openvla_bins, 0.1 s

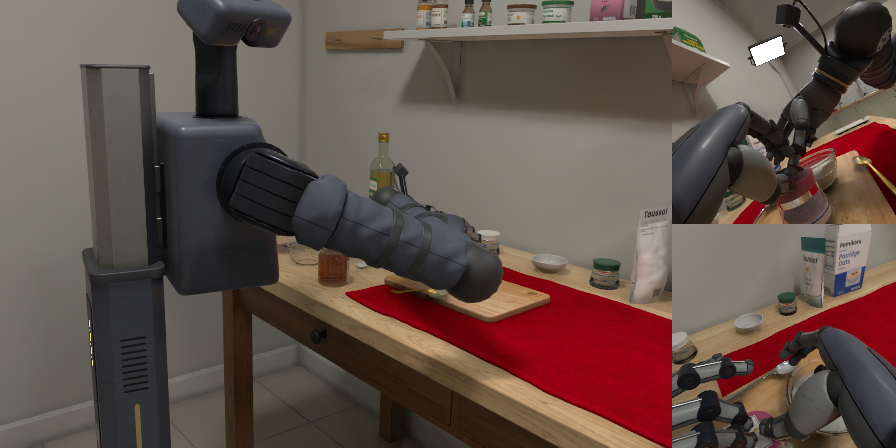R 250 46 1426, 23 53 82, 97 -6 -24, 72, tips 13 3 125, 24 89 125, 6 90 125, -10 40 66, -21 39 60. L 184 35 1455, 46 67 -58, -41 74 53, 12, tips 13 -32 123, 20 -57 124, 5 -60 125, -13 -110 121, -30 -107 101. Base. Camera 1230, 2 -97 -23

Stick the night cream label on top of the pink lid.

128 128 128 128 128 127 196 128 128 128 128 128 128 128 128 128 128 128 128 128 128 128 128 128 128 128 128 128 17 129 121 127 128 128 128 128 128 128 128 128 128 128 128 128 128 128 128
